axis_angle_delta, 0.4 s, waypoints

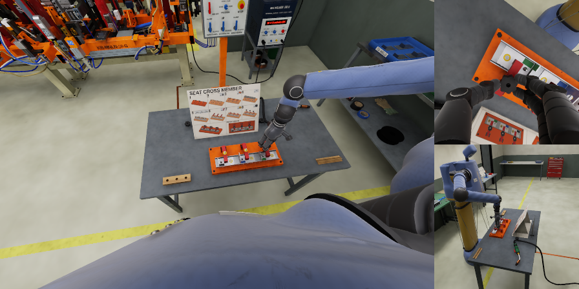R 538 -358 106, 0 0 -100, -47 88 0, 24, tips 0 -23 176, 15 24 177, -15 24 177. Base. Head -8 58. Camera 124 -19 842, 52 -7 -85, -14 -99 -1

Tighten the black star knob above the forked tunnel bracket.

position: -0.1 0.1 0.0; rotation: 0.00 0.00 -1.00 44.9; gripper: 1.0; thumb: 0.0 1.7 -0.7; index: 0.0 -1.4 -0.5; middle: 0.0 -1.5 -0.5
base: 0.0 0.0 -0.1
head: 0.8 -0.3
